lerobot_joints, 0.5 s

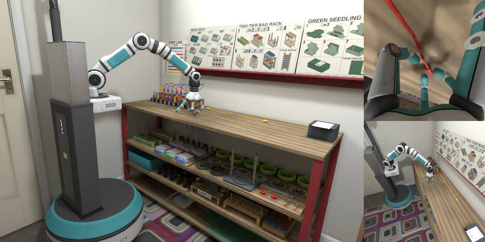R joints 32 45 82 3 54 75, 597 -310 798, 1 3 -100, -31 -95 -3, 40, tips 0 -28 132, 112 -37 129, 16 23 132, -17 23 133, -111 -36 131. Torso joints 563. Base. Camera -622 -1312 1173, 71 65 -27, 68 -74 2
{"j1.pos": 31.6, "j2.pos": 44.6, "j3.pos": 81.7, "j4.pos": 2.6, "j5.pos": 54.2, "j6.pos": 74.7, "grip.pos": 25, "thumb_x.pos": 0.0, "thumb_y.pos": -27.5, "thumb_z.pos": 132.4, "index_x.pos": 112.5, "index_y.pos": -36.8, "index_z.pos": 129.0, "middle_x.pos": 16.4, "middle_y.pos": 22.8, "middle_z.pos": 132.4, "ring_x.pos": -16.7, "ring_y.pos": 22.9, "ring_z.pos": 132.7, "little_x.pos": -111.4, "little_y.pos": -36.1, "little_z.pos": 130.6, "t1.pos": 562.9, "forward.pos": 0.0, "left.pos": 0.0, "turn_left.pos": 0.0}

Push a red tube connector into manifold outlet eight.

{"j1.pos": 31.6, "j2.pos": 45.8, "j3.pos": 81.9, "j4.pos": 3.1, "j5.pos": 52.7, "j6.pos": 74.9, "grip.pos": 25, "thumb_x.pos": 0.0, "thumb_y.pos": -27.7, "thumb_z.pos": 132.5, "index_x.pos": 113.2, "index_y.pos": -37.0, "index_z.pos": 129.6, "middle_x.pos": 16.2, "middle_y.pos": 22.6, "middle_z.pos": 132.2, "ring_x.pos": -16.6, "ring_y.pos": 22.4, "ring_z.pos": 132.0, "little_x.pos": -113.1, "little_y.pos": -36.7, "little_z.pos": 129.4, "t1.pos": 562.9, "forward.pos": 0.0, "left.pos": 0.0, "turn_left.pos": 0.0}
